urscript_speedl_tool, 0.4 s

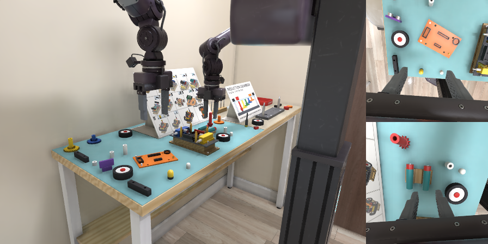R 123 277 1012, 0 100 0, 87 0 -50, 32. L -82 182 686, 0 100 0, 65 0 76, 73. Base. Camera 364, 0 29 96, 100 -1 0

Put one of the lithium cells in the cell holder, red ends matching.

speedl(in_tool([0.040, -0.002, 0.055, -0.01, -0.01, 0.39]), a=5) # right
rq_move(181) # right
speedl(in_tool([0.000, 0.001, 0.000, 0.00, 0.00, 0.00]), a=5) # left
rq_move(86) # left
set_base([0.000, 0.000, 0.000])
